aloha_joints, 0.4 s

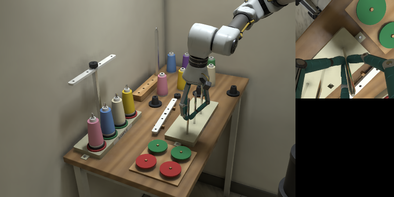R joints 62 40 -97 131 51 -85 74, 407 -61 96, 11 2 -99, 93 34 11, 2, tips 0 -5 199, 8 6 199, -6 4 199. Torso joints 462. Base. Camera -1 799 714, 48 -72 -50, -84 -54 -4
[1.091, 0.693, -1.690, 2.279, 0.891, -1.486, 1.289, 0.01, 0.000, -0.005, 0.199, 0.008, 0.006, 0.199, -0.006, 0.004, 0.199, 0.462, 0.000, 0.000, 0.000]

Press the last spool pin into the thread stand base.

[1.083, 0.691, -1.695, 2.271, 0.878, -1.479, 1.288, 0.04, 0.000, 0.004, 0.195, -0.011, -0.004, 0.190, 0.012, -0.003, 0.191, 0.462, 0.000, 0.000, 0.000]
